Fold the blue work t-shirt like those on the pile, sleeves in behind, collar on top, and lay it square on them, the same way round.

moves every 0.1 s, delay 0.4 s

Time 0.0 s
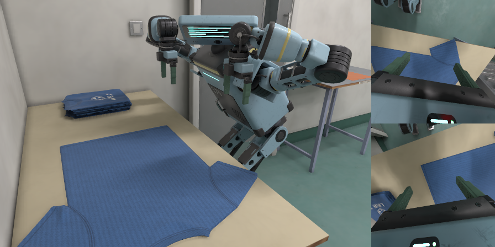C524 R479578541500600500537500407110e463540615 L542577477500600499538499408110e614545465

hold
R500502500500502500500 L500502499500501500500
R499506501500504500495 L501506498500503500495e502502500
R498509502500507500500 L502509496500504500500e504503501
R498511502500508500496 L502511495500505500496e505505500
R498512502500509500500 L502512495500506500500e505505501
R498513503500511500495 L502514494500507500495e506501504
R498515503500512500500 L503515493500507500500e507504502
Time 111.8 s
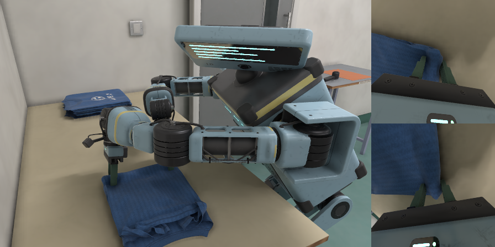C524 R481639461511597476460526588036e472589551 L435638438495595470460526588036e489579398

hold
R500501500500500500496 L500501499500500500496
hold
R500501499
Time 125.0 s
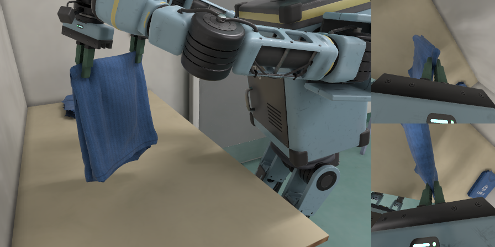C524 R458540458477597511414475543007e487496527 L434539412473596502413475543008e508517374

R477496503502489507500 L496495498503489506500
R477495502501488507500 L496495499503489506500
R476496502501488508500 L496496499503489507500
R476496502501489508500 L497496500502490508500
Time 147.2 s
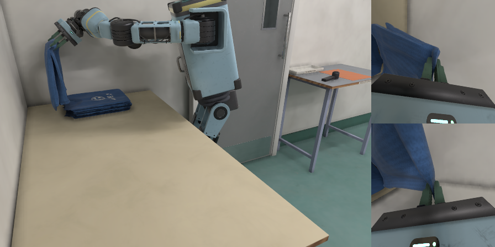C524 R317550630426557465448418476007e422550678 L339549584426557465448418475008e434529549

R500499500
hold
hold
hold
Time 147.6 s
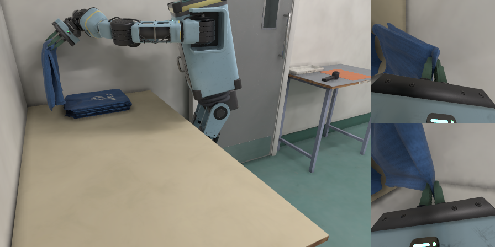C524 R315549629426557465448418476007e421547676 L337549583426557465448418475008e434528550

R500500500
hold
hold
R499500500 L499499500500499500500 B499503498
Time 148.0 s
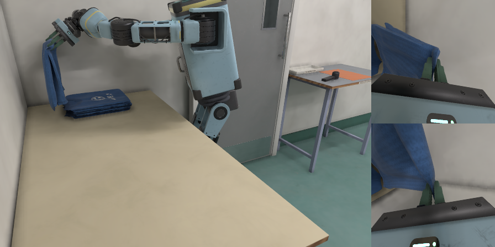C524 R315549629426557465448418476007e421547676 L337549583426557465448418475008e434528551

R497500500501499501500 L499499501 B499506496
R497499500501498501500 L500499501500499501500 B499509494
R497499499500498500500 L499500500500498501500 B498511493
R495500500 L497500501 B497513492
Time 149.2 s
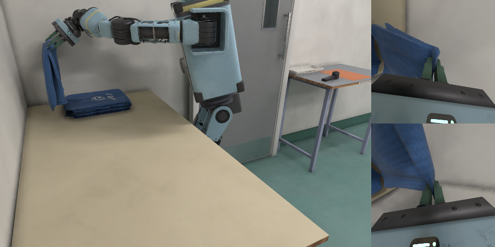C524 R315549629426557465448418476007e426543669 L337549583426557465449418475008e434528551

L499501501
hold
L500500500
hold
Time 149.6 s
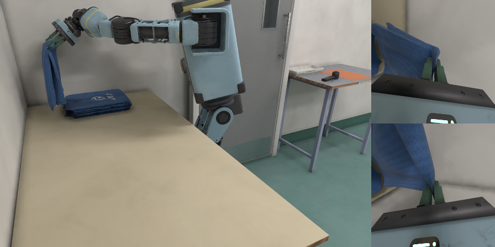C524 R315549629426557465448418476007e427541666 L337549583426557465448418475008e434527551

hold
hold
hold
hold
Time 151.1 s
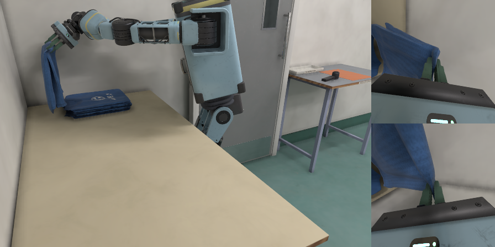C524 R313553628426557465448418475007e427540664 L335552582426557465448418475008e435529552

R506510503 L507510502
R507510504 L508510503
R511510505 L510509505
R513509507 L513509506
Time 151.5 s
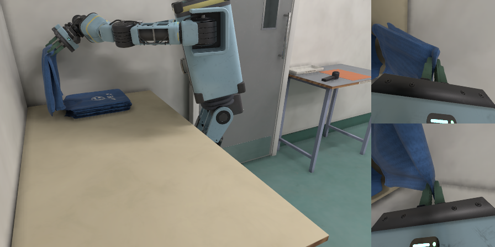C524 R314556628426557465448418475007e428542665 L335556582426557465448418475008e435531553

R515510507 L515510507
R515510507 L515511507
R515512507 L515512507
R515512507 L515512507
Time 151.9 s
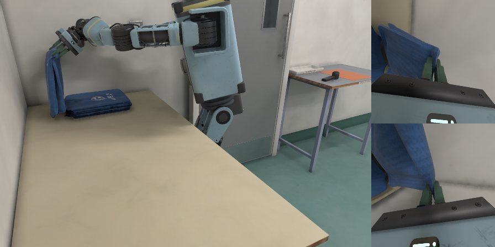C524 R318561630426557465448418475007e429550669 L339561584426557465448418476008e435534550

R515512507e511519511 L516512508
R515511507e511518510 L516511508
R515512507e511517511 L515512507
R514513507 L515513507
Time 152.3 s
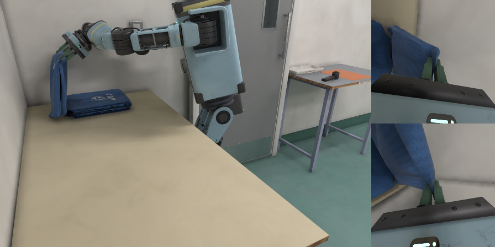C524 R323566633426557465448418476007e433559676 L345565587426557465449418476008e435538547

R514512508 L515512507501500500500
R514511507 L514512507
R514512507 L514511506e501504499
R514511506 L514511506
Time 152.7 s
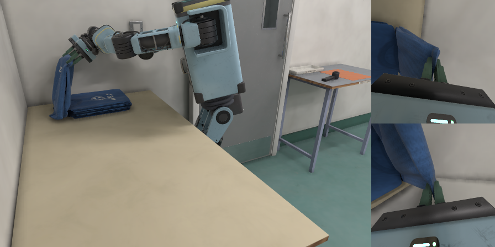C524 R331572637426557465448418475007e438567681 L353571591426557465449418476008e435541546

R513510506 L513510506
R512510506 L512511506
R511510505 L511509506
R510509505 L511509505
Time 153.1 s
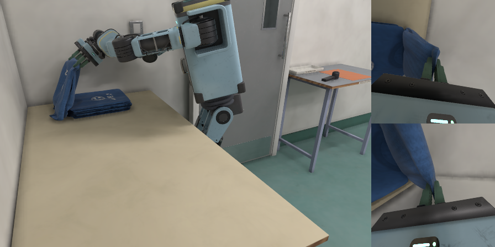C524 R337577640426557465448418475007e443573687 L359576594426557465449418475008e436545545

R509508504 L510509504
R508507504 L508507504
R505504502 L505503503500500500500
hold
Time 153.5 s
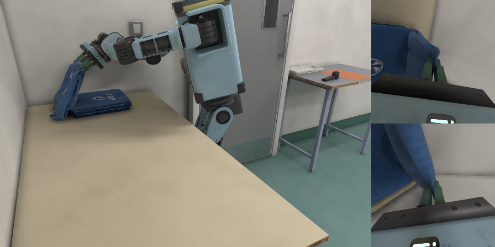C524 R342581642426557465448418475007e448577691 L364580596426557465449418475008e436547545

hold
hold
hold
L500500500
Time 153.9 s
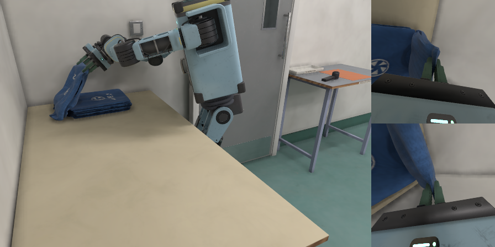C524 R345584643426557465448418476007e451579693 L367583597426557465448418475008e437549546

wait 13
Re501506492
Re502511484
R500500501e503512481
Re502511481
hold
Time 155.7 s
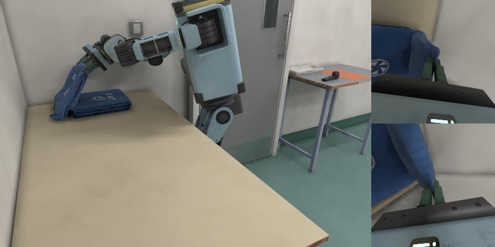C524 R345584643426557465448418475007e451579693 L367583597426557465448418475008e437549546

hold
hold
hold
hold
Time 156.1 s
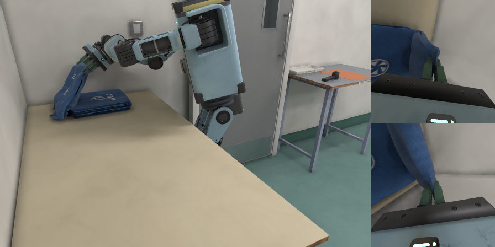C524 R345584643426557464448418475007e452584686 L367583597426557465448418475008e437550546

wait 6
R503502501 L503502501
R506505503 L506505503
R508507504 L508507504
R509507505 L509507505
R510508505 L511508505
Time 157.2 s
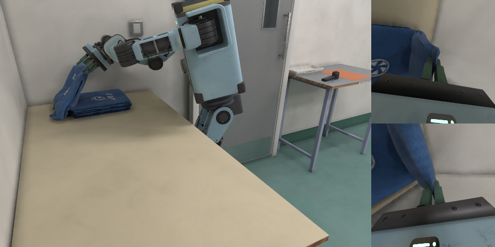C524 R345584643426557465448418475007e452585685 L367583597426557465448418475008e437550546

R511509505e512508503 L512509506
R512510506e513509503 L513510506
R513511506 L514512506
R515513507 L515513507501500499500
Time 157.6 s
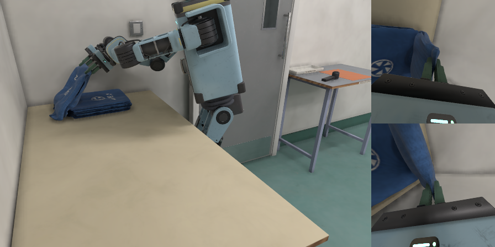C524 R348586645426557465448418475007e456587687 L370586599426557465448418476008e437552546

R515512508500500500500 L515512508
R516513508 L516513508
R517514508 L517514508
R517514508501500499500 L517514508e503506505
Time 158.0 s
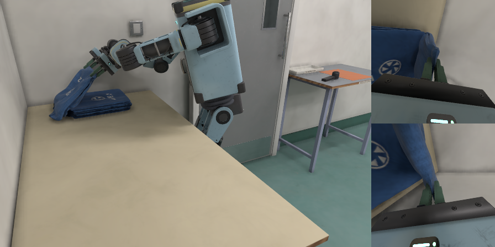C524 R354591648426557465448418475007e461591689 L376590601426557465448418476008e439555547

R517515508 L518514508500500499500
R517515508 L518514508
R518515508 L518515509
R518514508e521506506 L518514509501500500500
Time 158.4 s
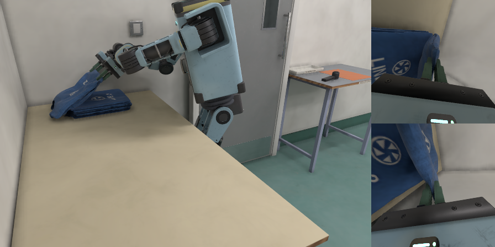C524 R361597651426558465448418475007e469594694 L382596605426558465448418475008e441559549

R518514509e520506506 L518514509
R517514508500500499500e519504507 L517514508501500499500
R517515508e518503507 L517514508
R515512508 L516512508
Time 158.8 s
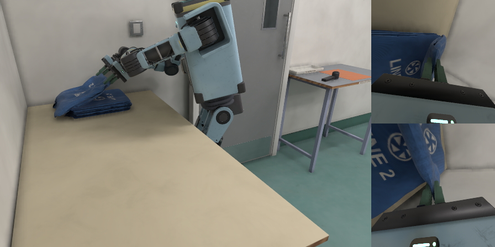C524 R367602654427559466447419475007e477597698 L389602608427559465447419475008e442562552

R515514508501500499500 L516514507500500499500
R515512507 L515512507
R514511506 L514511507501500499500
R513511506 L513510506
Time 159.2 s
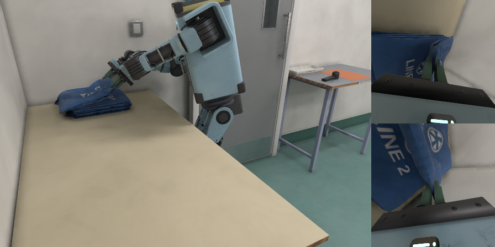C524 R376609658427559465446420475007e486599701 L398609612427559466446420474008e445567555

R511510506 L512509505
R510508505501500499500 L511509505
R509507504 L510508505
R508507504 L508506504501500499500
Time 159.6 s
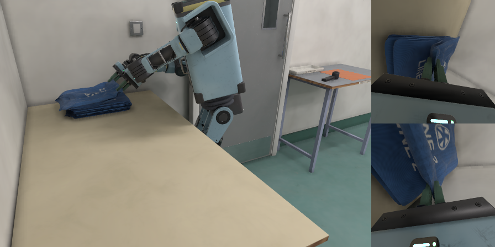C524 R382615661428560466445420474007e494599704 L404614615428561466445420474008e448570558

R507506503 L507505503
R504503501 L504503502
hold
R500500500
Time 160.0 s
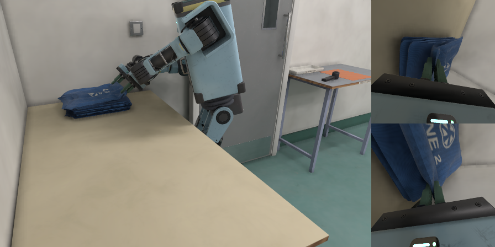C524 R387618663428561467445421474007e499599705 L409618617428561466445421474008e451573560

hold
hold
hold
hold
hold
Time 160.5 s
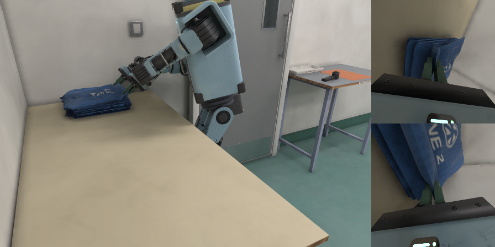C524 R389620664429561467444421474007e501599706 L411620618429562467444421474008e451574561

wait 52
R501501501 L501501500500500501500
R502502501499499502500 L502503501499500502500
R502504501498500503500 L502505501498500503500
R503505502498500504500 L503505502498500504500
R503506502498500505500 L504505502499500504500
R503505502498500505500 L504505502499500504500
R506505502 L504504501499500503500
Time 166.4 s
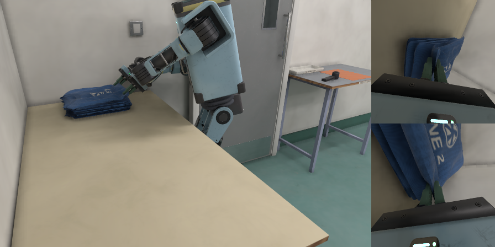C524 R389621664428560466446420474007e502599707 L411620618427560466446420475008e452574561

R508503502499500502510 L505501500499500503510
R507501502500500502508 L505499499499500502508
R506497500500500500500 L505498500500500500500 B500500500
hold
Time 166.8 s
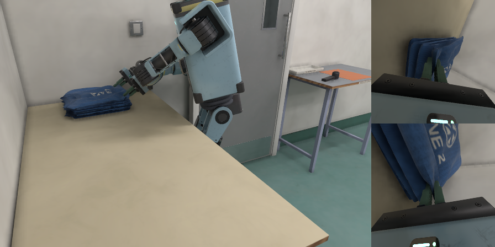C524 R388623664424554464451416477007e505599707 L411623619424555464451416477008e454576563

L504497499501500500500
hold
hold
R502497499500500501500
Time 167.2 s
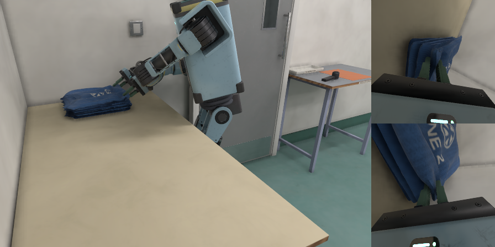C524 R388623664424553463452415477015e505599707 L411623619424553463452415477016e454576564

R499497497
R496499496500500500500
R494500497
hold
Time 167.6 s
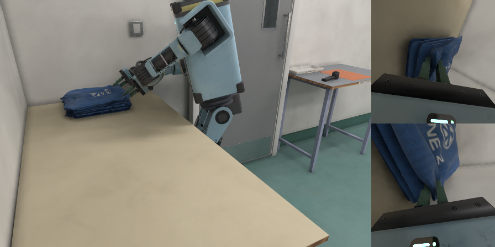C524 R388622664424553463452415477015e505599707 L411623619424554464452416477016e454576564

hold
R500500500 L500500500 B500500500
hold
hold
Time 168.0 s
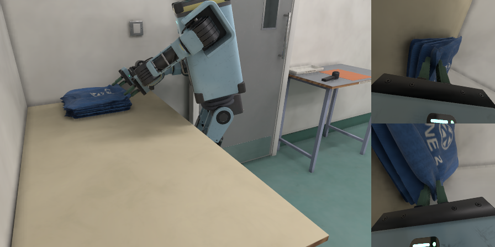C524 R387622663423553463453415477015e503600705 L413623619424553464452415477016e454576564

R500501500500500500484
R501502500
hold
hold
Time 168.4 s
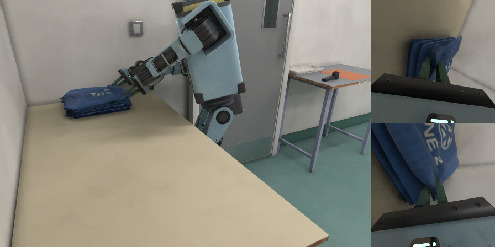C524 R387622663424553463452415477015e502600705 L412622619424553464452415477016e454576564

R500500501
R502500502
R504500502
R505499503
R505499504
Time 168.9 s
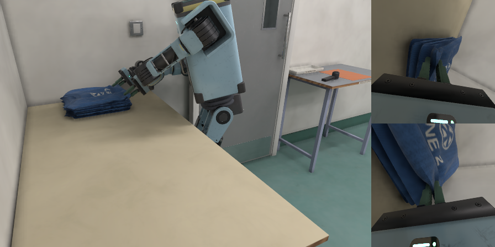C524 R387622663424553463452415477007e503600705 L412622619424553464452415477016e454576564

R506500504
R508501506501501500500
R510501507
R511501506
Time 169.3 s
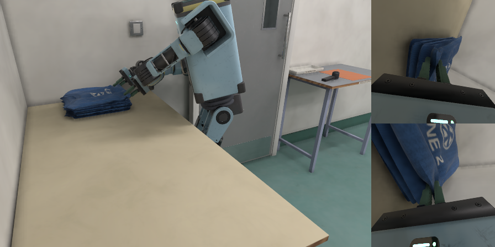C524 R388622663424553463452415478007e504600706 L412623619424553464452415477016e454576564

R504497501500500501500 L505497501 B500500500
L506497502
hold
hold
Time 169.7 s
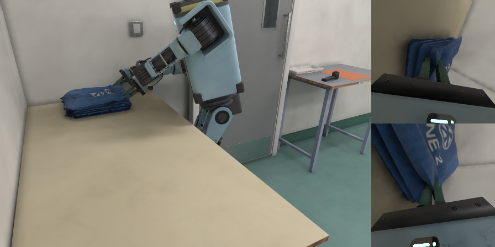C524 R388622663423553463453415478007e506599707 L411623618424554464451416477016e454576564

hold
R503498501
hold
hold
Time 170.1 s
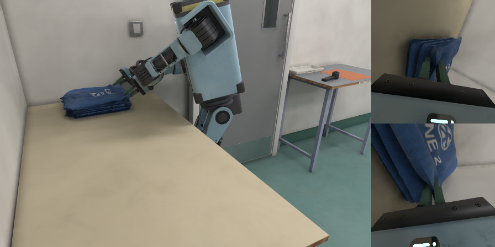C524 R388621663423552463453415477007e505599707 L412623618424554464452416477016e454576564

R501500500
R499500500
R497499499
R497500499
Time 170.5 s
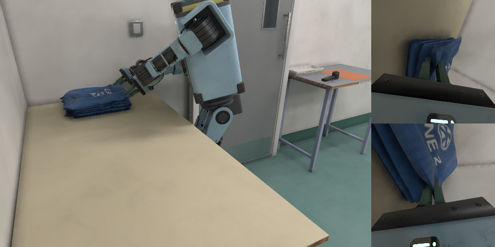C524 R388620663423552463453415477007e505599706 L412623618424554464452416477016e454576564

R498500499
hold
hold
hold
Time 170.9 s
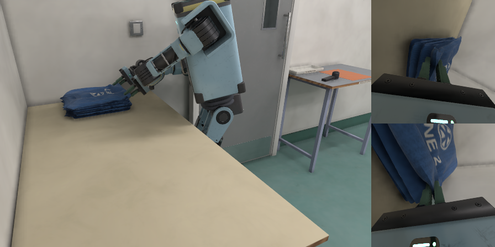C524 R388620663423552463453414478007e504600706 L413622619424553464452415477016e454576564

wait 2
Re501503495
R499500500e503508484
Re505512475
R500500500e505513472
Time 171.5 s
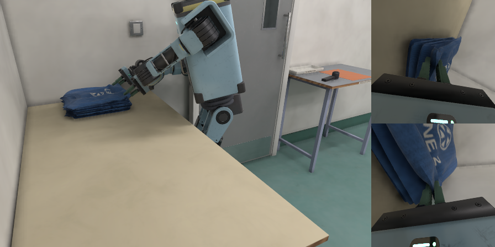C524 R387620663423552463453414478007e503600706 L412622619424553464452415477016e454576564

Re504513470
R500500501e503512469 L500500500
Re501510470
hold
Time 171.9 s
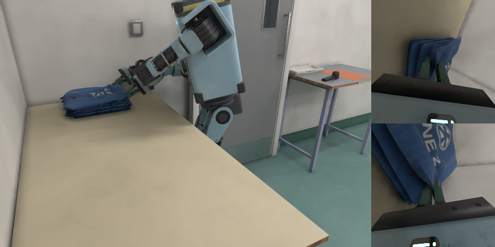C524 R387620663423552463454414478007e504603700 L412622619424553464452415477016e454576564

hold
R500500500
hold
hold
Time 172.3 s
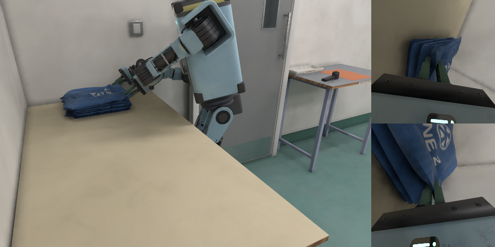C524 R387620663423552463453414478007e505608687 L412622619424553464452415477016e454576564

R501501501
R502501502
R503502502
R504502503
R506503503501500500500
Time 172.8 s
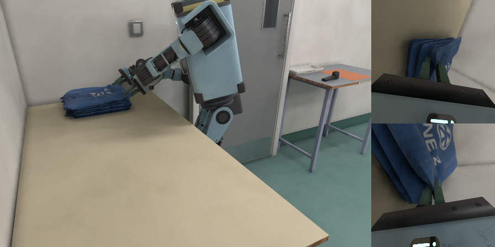C524 R387620663423552463453414478007e505608686 L412622619424553464452415477016e454576564

R506503504
R505503504e505501498
R505503503500501499500e505501497
R504502501e504500499
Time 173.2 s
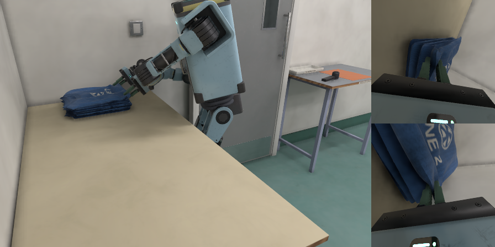C524 R388621664423552463453414478007e506608686 L412622619424553464452415477016e454576564

R503501501e502500501
Re501500501
hold
hold
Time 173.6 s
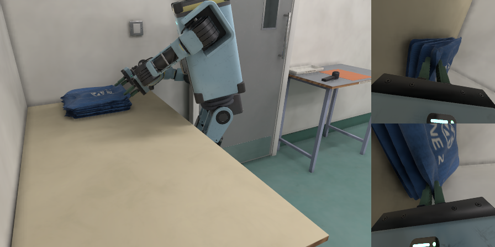C524 R390622665423552463453415477007e509608686 L412622619424553464452415477016e454576564

hold
hold
hold
hold
